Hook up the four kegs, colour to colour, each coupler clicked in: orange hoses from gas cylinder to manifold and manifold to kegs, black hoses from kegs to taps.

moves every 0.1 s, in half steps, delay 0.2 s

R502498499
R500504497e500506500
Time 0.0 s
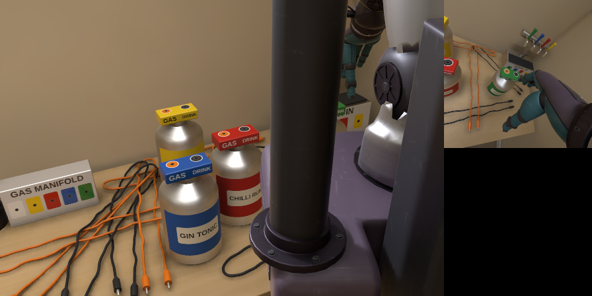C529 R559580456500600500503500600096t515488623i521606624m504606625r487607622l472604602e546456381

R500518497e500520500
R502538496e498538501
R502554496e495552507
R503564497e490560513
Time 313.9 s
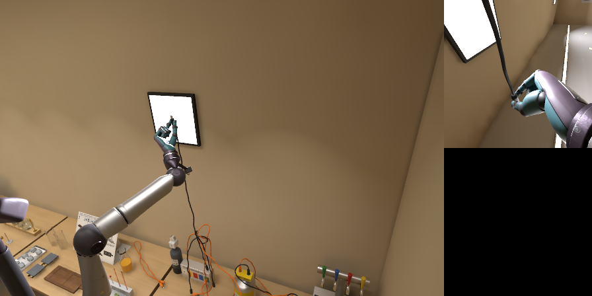C527 R438600520534423554416501554002t514535625i516559626m507545563r490544555l478542550e382654413

R498482494
R496482494
R496482494
R498482494
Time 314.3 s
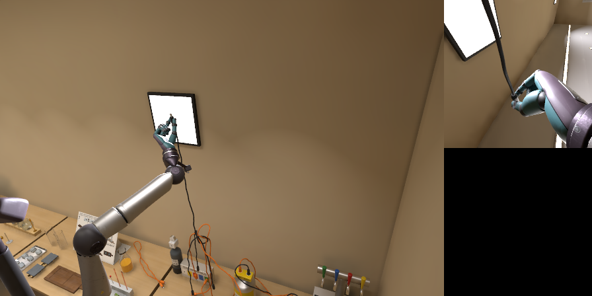C527 R438598520534423554416501555002t514535625i516559626m507545563r490544555l478542550e382654413

R498482494500502500500
R498482494
R498482494
R498482494
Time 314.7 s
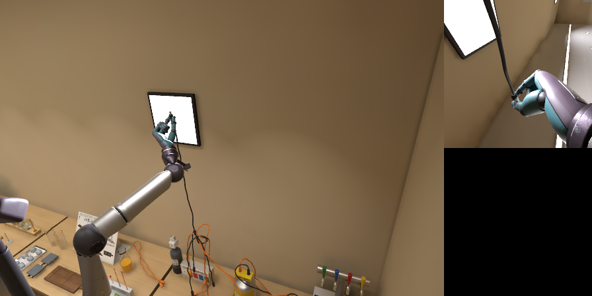C527 R438595520535423554417501555002t514536624i516559626m507545563r490544555l478542550e382654414

R498482494502502500500
R498482494
R496482494
R496482494
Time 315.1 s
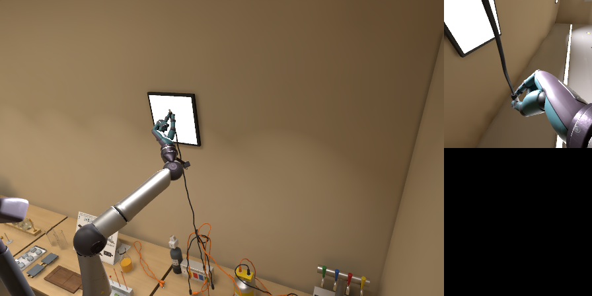C527 R438593519535423553417501556002t514536624i516559626m507545563r490544555l478542550e382654414

R498484494
R499482492500502500500
R499482492
R498482494
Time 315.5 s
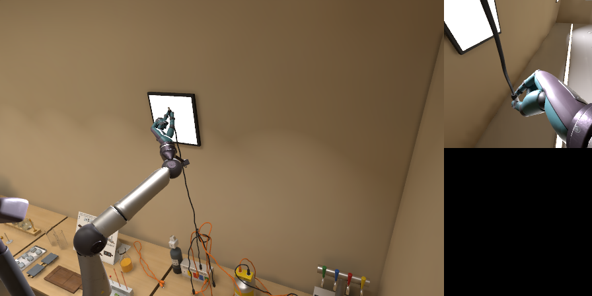C527 R438590519535423553417501556002t513536624i516560626m507545563r490544555l478542550e382654414

R498482494
R498482494
R498482494
R496482494500502500500
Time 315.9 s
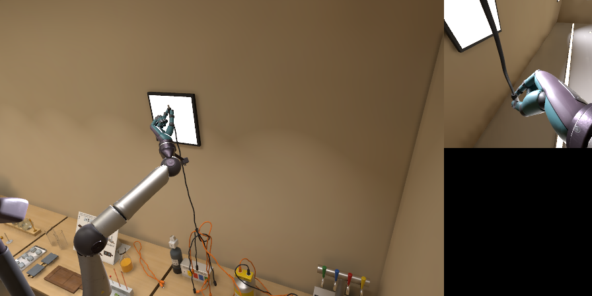C527 R438587519536423552418501557002t513536624i516560626m507545563r490544555l478542550e382654414

R496482494
R496482494
R496482494t506532485i506469485
R498482494
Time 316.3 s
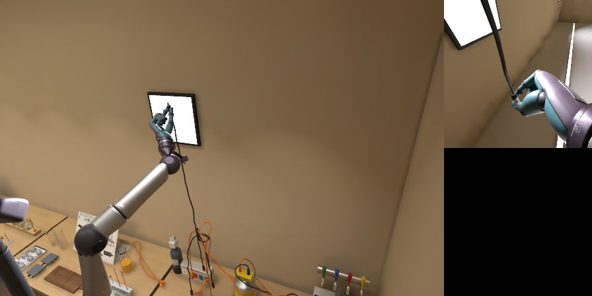C527 R437585518536423552418501558002t513536624i516560626m507545563r490544555l478542550e383654414

R498482494502502500500
R498482494
R498482494
R498482494
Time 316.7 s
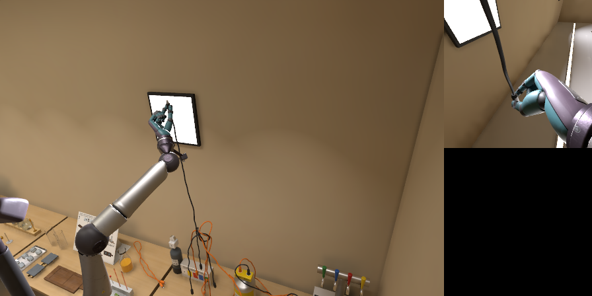C527 R437583518536423552419501558002t514536624i516560626m507545563r490544555l478542550e383654414

R498482494
R498486494
R498490494
hold
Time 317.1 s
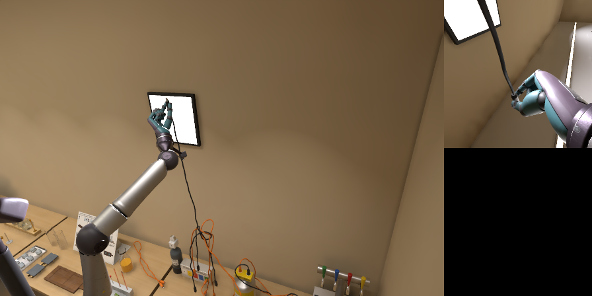C527 R437580518537422551419501559002t514536624i515560626m507545563r490544555l478542550e384654415

hold
hold
hold
hold
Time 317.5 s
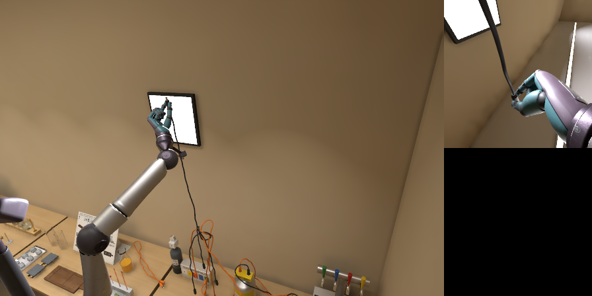C527 R437580517537422551419501559002t514536624i515560626m507545563r490544555l478542550e384654415

hold
hold
hold
hold
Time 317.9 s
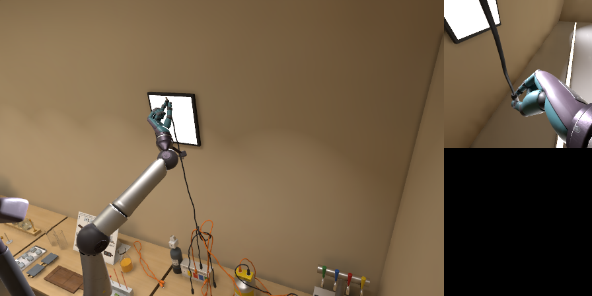C527 R437580517537422551419501559002t514536624i515560626m507545563r490544555l478542550e384654415

hold
hold
hold
hold
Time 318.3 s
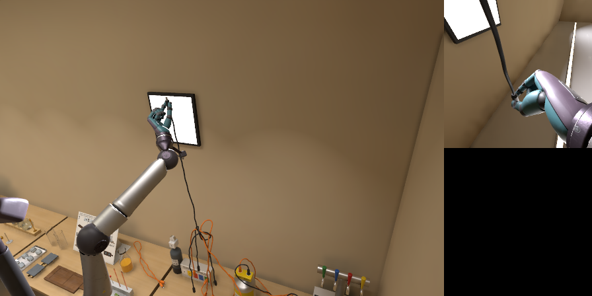C527 R437580517537422551419501559002t514536624i515560626m507545563r490544555l478542550e384654415

hold
hold
hold
hold
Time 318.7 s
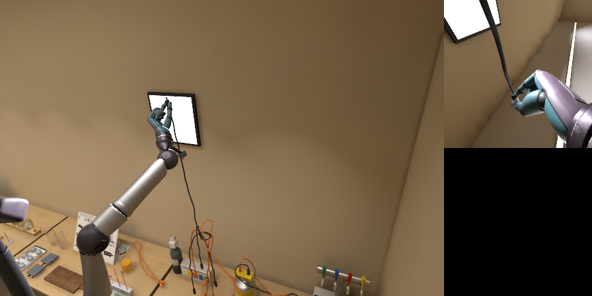C527 R437580517537422551419501559002t514536624i515560626m507545563r490544555l478542550e384654415

hold
hold
hold
hold
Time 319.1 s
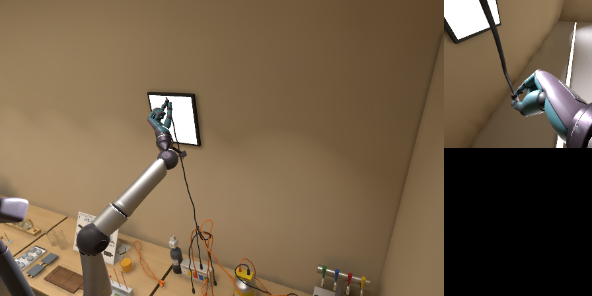C527 R437580517537422551419501559002t514536624i515560626m507545563r490544555l478542550e384654415

hold
hold
hold
hold
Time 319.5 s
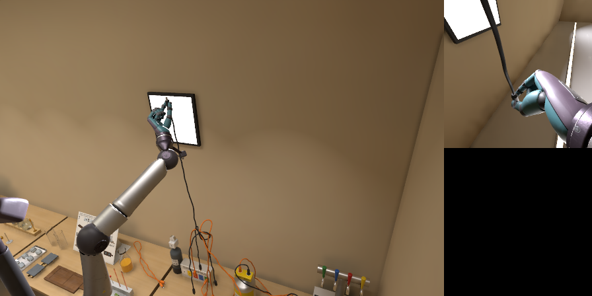C527 R437580517537422551419501559002t514536624i515560626m507545563r490544555l478542550e384654415

hold
hold
hold
hold
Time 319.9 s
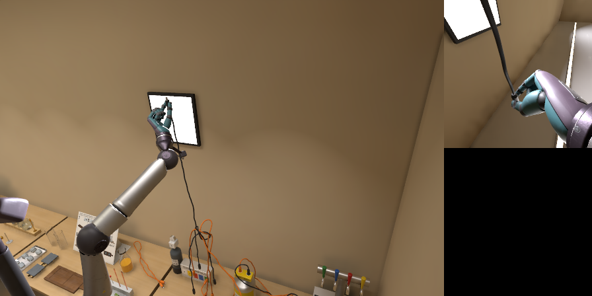C527 R437580517537422551419501559002t514536624i515560626m507545563r490544555l478542550e384654415

hold
hold
hold
hold
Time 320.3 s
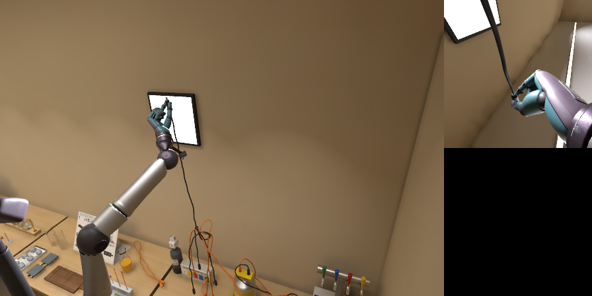C527 R437580517537422551419501559002t514536624i515560626m507545563r490544555l478542550e384654415

hold
hold
hold
hold
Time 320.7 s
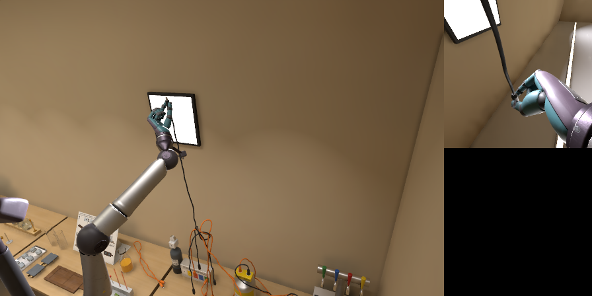C527 R437580517537422551419501559002t514536624i515560626m507545563r490544555l478542550e384654415

hold
hold
hold
hold
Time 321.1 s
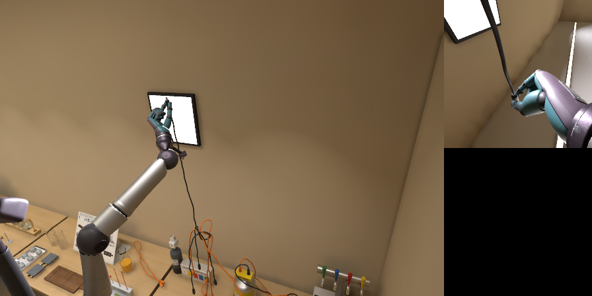C527 R437580517537422551419501559002t514536624i515560626m507545563r490544555l478542550e384654415

hold
hold
hold
hold
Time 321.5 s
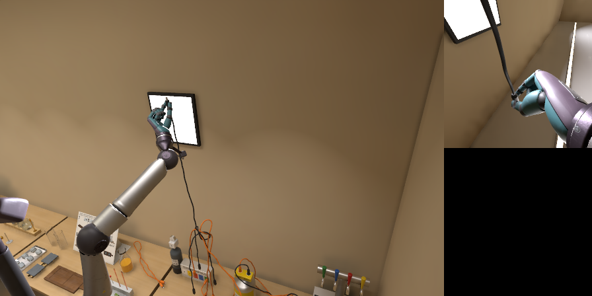C527 R437580517537422551419501559002t514536624i515560626m507545563r490544555l478542550e384654415

hold
hold
hold
hold
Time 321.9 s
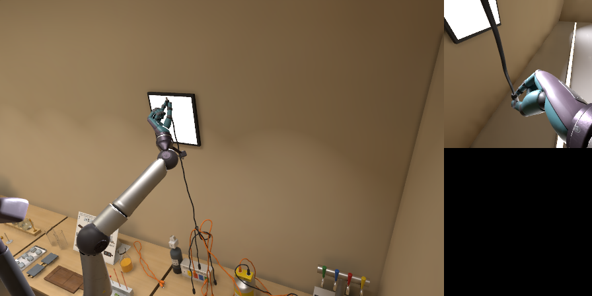C527 R437580517537422551419501559002t514536624i515560626m507545563r490544555l478542550e384654415

hold
hold
hold
Rt504531486
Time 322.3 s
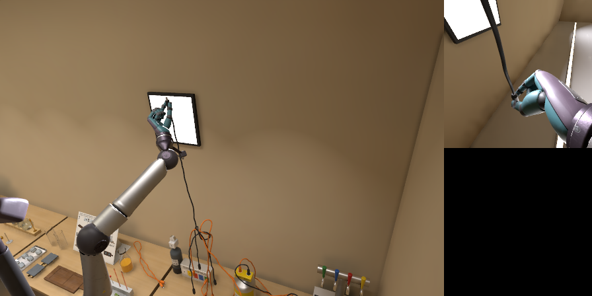C527 R437580517537422551419501559002t514536624i515560626m507545563r490544555l478542550e384654415

hold
hold
hold
hold
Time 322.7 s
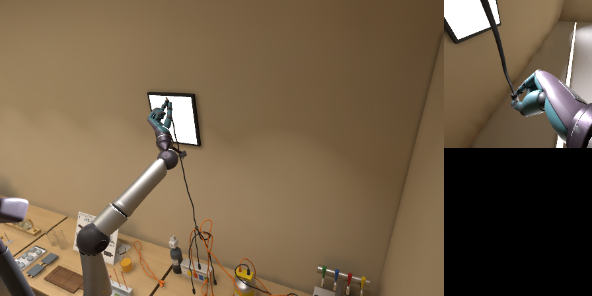C527 R437580517537422551419501559002t514536625i515559626m507545563r490544555l478542550e384654415

hold
hold
hold
hold
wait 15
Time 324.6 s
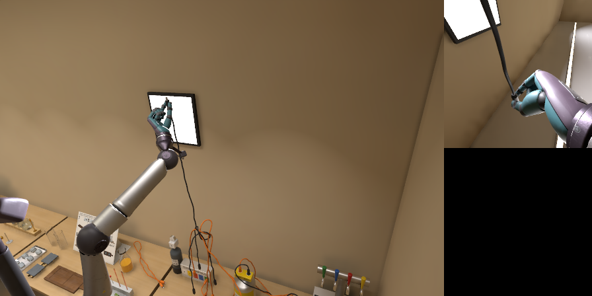C527 R437580517537422551419501559002t514536624i515559626m507545563r490544555l478542550e384654415

hold
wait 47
R508576493
R521656487
R531718482500502500500
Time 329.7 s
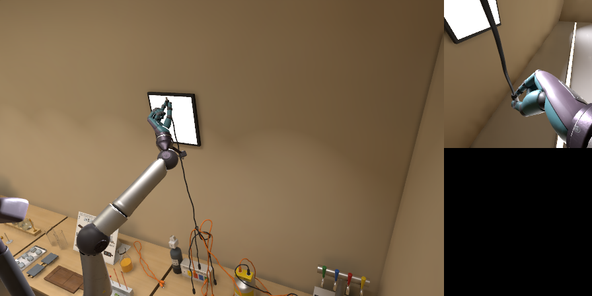C527 R437581517536422552419501558002t514536624i515560626m507545563r490544555l478542550e383654414

R527632482
R517484487
R506354492
R509394491
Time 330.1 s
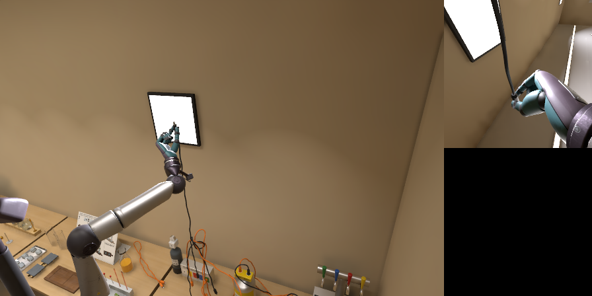C527 R441606516537423551419501559002t514536624i515560626m507545563r490544555l478542550e378653412

R519526485500500500500
R529660482
R527640482
R517508487
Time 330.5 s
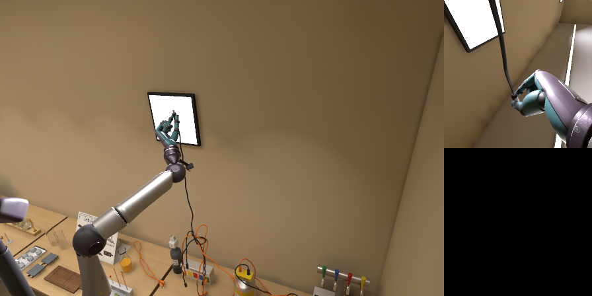C527 R443596515537423552419501559002t514536624i515560626m507545563r490544555l478542550e382654413

R507368490
R500382494
R499508492
R500638494
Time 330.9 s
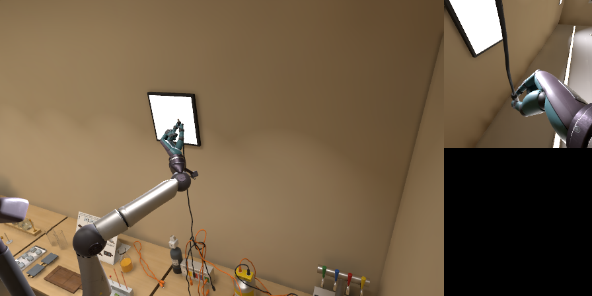C527 R446595514536422551419501559002t514536624i515560626m507545563r490544555l478542550e383654413

R498604496
R498474496
R498350496
R498400494
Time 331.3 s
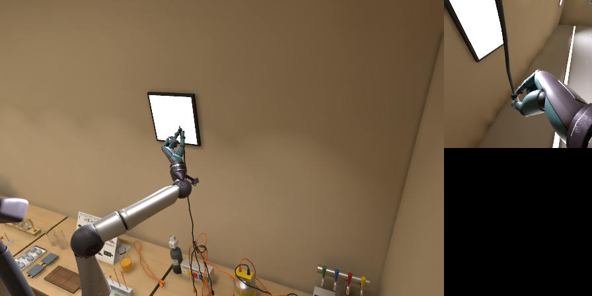C527 R446610513537423551419501559002t514536624i515560626m507545563r490544555l478542550e381653412

R498534494
R500646494
R498582496
R498446496
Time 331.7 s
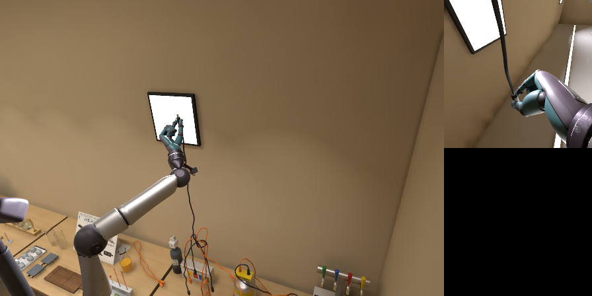C527 R446601513536423552419501559002t514536624i515560626m507545563r490544555l478542550e383654413

R498334496e536502506
R498344494
R501404492
R501460492
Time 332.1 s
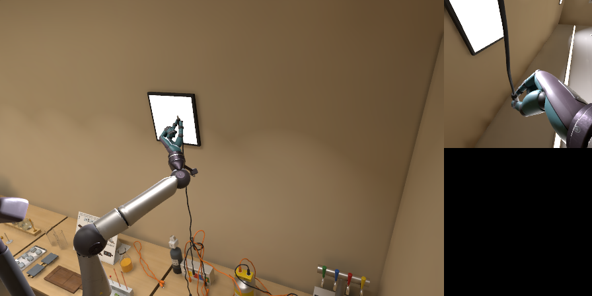C527 R446595514536422552419501559002t514536624i515560626m507545563r490544555l478542550e382654413

hold
hold
hold
R498498496
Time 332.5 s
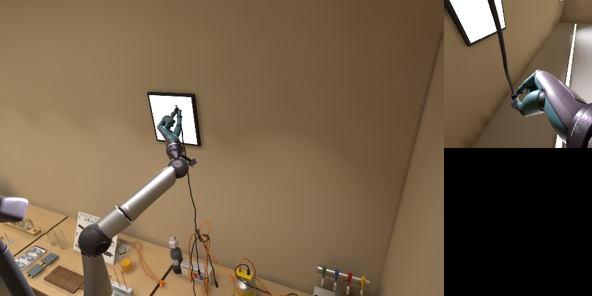C527 R446587513537423552419501559002t514536624i515560626m507545563r490544555l478542550e386654414

hold
hold
hold
hold
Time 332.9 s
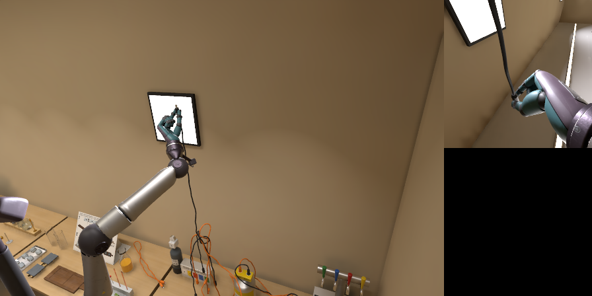C527 R446587513537422551419501559002t514536624i515560626m507545563r490544555l478542550e386654414

hold
hold
hold
hold
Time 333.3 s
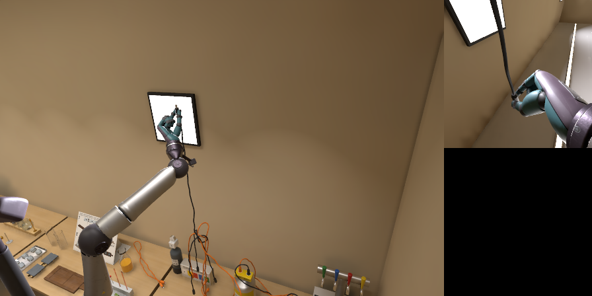C527 R446587513537422551419501559002t514536624i515560626m507545563r490544555l478542550e386654414

hold
hold
hold
hold
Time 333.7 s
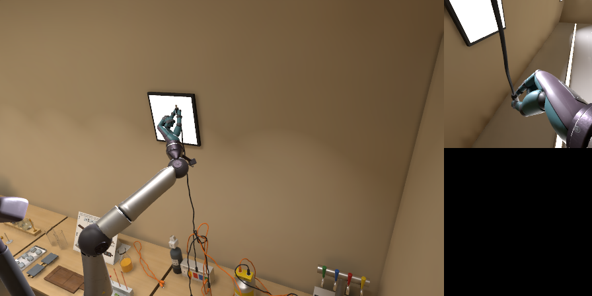C527 R446587513537422551419501559002t514536624i515560626m507545563r490544555l478542550e386654414

hold
hold
hold
hold
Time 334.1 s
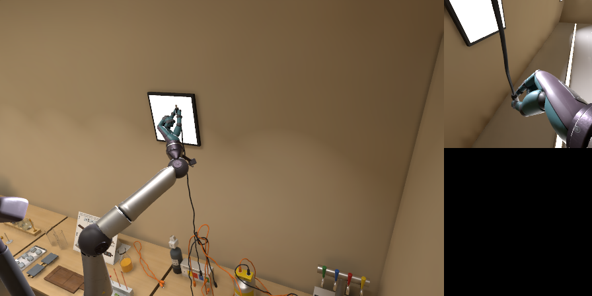C527 R446587513537422551419501559002t514536624i515560626m507545563r490544555l478542550e386654414

hold
hold
hold
hold
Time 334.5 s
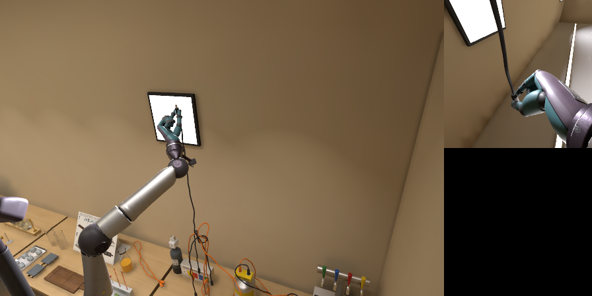C527 R446587513537422551419501559002t514536624i515560626m507545563r490544555l478542550e386654414

hold
hold
hold
hold
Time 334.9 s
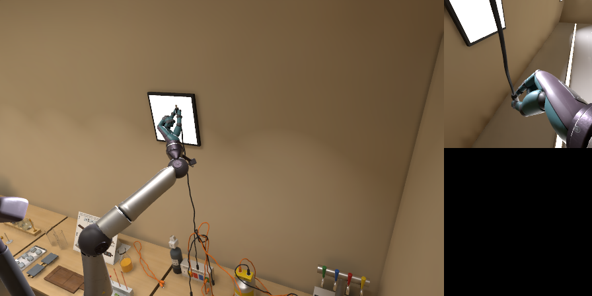C527 R446587513537422551419501559002t514536624i515560626m507545563r490544555l478542550e386654414

hold
hold
hold
hold
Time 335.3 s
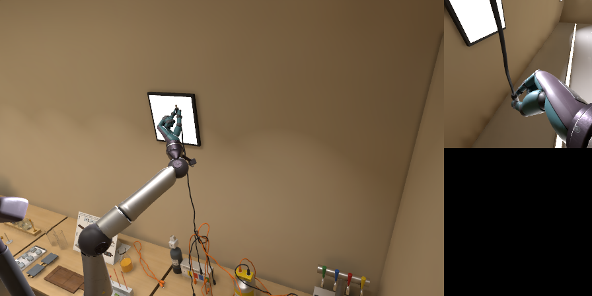C527 R446587513537422551419501559002t514536624i515560626m507545563r490544555l478542550e386654414

hold
hold
hold
hold
